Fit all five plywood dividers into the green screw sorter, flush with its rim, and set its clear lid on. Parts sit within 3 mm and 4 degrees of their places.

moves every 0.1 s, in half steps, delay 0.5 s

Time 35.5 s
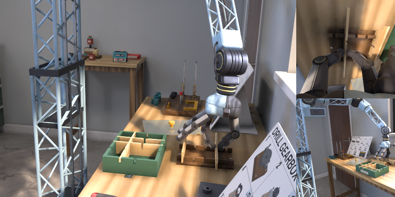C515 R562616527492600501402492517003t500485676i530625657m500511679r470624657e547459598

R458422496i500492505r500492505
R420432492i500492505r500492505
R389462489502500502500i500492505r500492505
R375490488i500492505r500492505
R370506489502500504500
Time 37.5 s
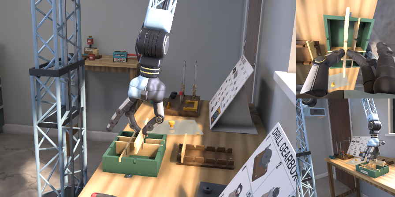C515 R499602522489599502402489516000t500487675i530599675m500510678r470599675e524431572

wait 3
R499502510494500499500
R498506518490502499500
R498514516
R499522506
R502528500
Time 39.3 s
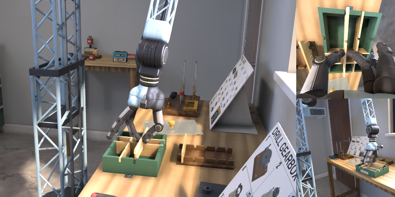C515 R499610525489599499402490518000t500487675i530599675m500510677r470599675e523436570

R500512502t500515493m500476488
R500508502t500505498m500491497
Rt500499500m500500501
Rm500501500
hold
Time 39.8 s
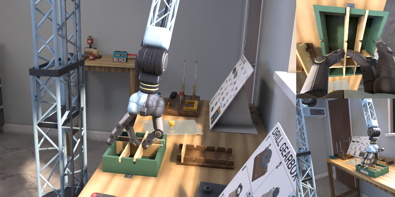C515 R499615524489599502402489517000t500487675i530599675m500510677r470599675e523441569

Rt500499500m500500499
Rt500497500m500502499
Rt500496499m500503499
hold
R500502500500500498500t500499500
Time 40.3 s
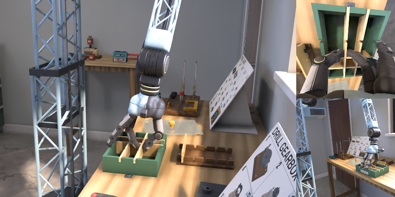C515 R499616524488599502402488517003t500485675i530600675m500512679r470599675e524444570

R500500500t500501500
R500494500
R504472500
R510446501i500501500r500501499
R541442510t500499501i500513492m500502501r500513492
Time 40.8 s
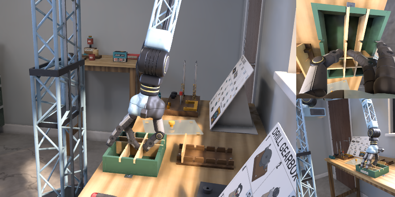C515 R499616524488599502402487517010t500481675i530600675m500514677r470599675e525444570

R582462524500500498500i500513491r500515491
R611488531498500496500i500518487r500516490
R619504532t500499500m500501500r500512491
R606510529500498498500i500511492
R590508525500498498500i500506495r500508493
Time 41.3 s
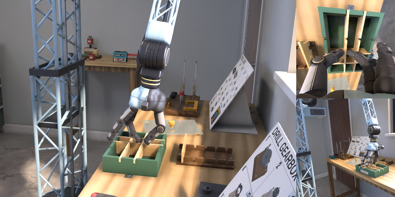C515 R501609524489599502402488517009t500483675i530601674m500515677r470600675e525438571

R563506518r500505496
R533504509498500498500r500505496
R512500503i500501499
hold
hold
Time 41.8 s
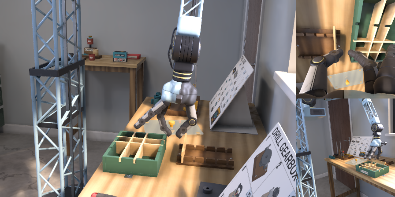C515 R529607532491600502402491517012t500481676i530623659m500517678r470619662e538437586

Rr500502498
R500502500
R502508500500500498500i500502498
R504518498
R504528498r500503497
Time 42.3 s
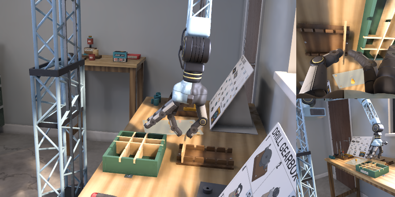C515 R535608534492600501402492517013t500481676i530623658m500517678r470623659e542439591

R504530500500500498500
R500526502
R500516500
R500510500t500501500i500502498m500498500r500502498
R500506500t500504500m500495500
Rm500495500
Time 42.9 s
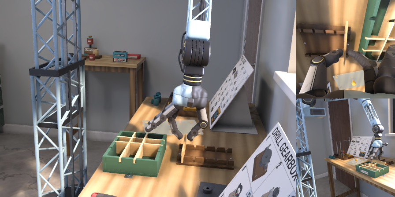C515 R536610533493600501402493517013t500481675i530623659m500517678r470623659e541442590

Rt500504500m500495500
Rt500504500m500495500
Rt500504500m500498500
Rt500506498i500501499m500488495r500502498
Rt500513493i500498502m500477487r500498501
